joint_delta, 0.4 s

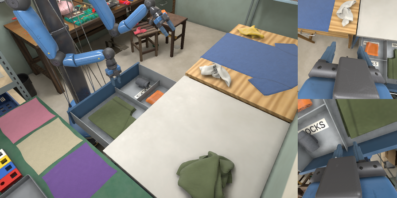R joints -41 5 94 -5 -96 53, 396 34 159, 11 -3 -99, -22 -98 0, 36. L joints 35 14 118 21 -90 -32, 553 451 406, 71 7 -71, -3 -99 -12, 70. Torso joints 711. Base. Camera 1224 -615 1047, -44 53 -72, 79 61 -3

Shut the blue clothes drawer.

R481460584484471369500 B500500500
